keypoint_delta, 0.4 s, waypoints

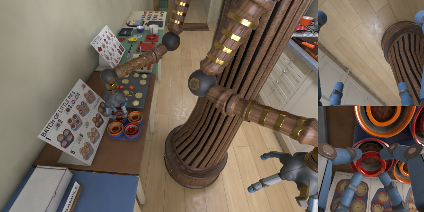R -269 767 686, 0 100 0, -63 0 -78, 54, tips 0 -37 179, 37 0 178, 0 37 178, -37 0 178. L 431 618 192, 0 100 0, -100 0 -10, 195, tips 0 110 179, 110 0 179, 0 -110 179, -110 0 179. Base. Camera 841, -1 72 70, 100 1 0

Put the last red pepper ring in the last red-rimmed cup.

R500512500491501488509500510t500504499i493500497m500494498r505500498 L500500500499500500499500500 B500500500
